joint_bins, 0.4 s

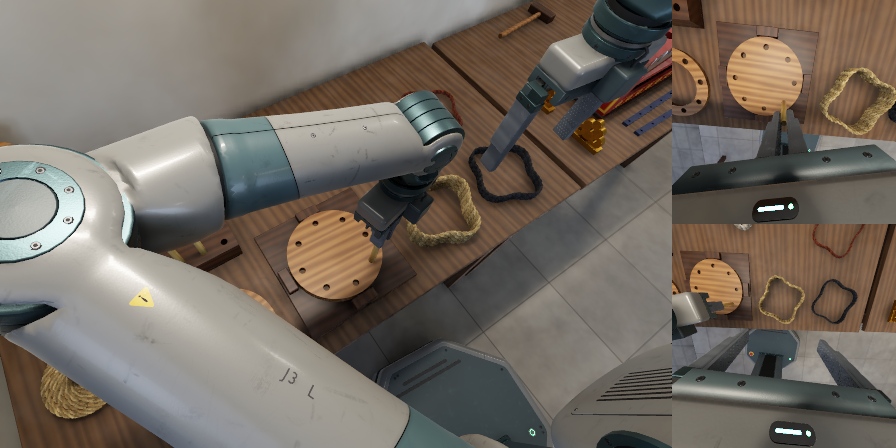R joints 107 25 -79 120 -67 98 -81, 438 -58 302, 0 0 -100, 0 -100 0, 128. L joints 109 37 -109 130 96 -75 110, 457 147 141, 0 0 -100, 34 -94 0, 11. Torso joints 668. Base. Camera 267 362 701, 39 -24 -89, -45 -89 5

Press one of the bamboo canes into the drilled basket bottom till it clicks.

128 128 128 127 128 128 127 255 126 128 127 128 126 129 128 0 128 128 128 128
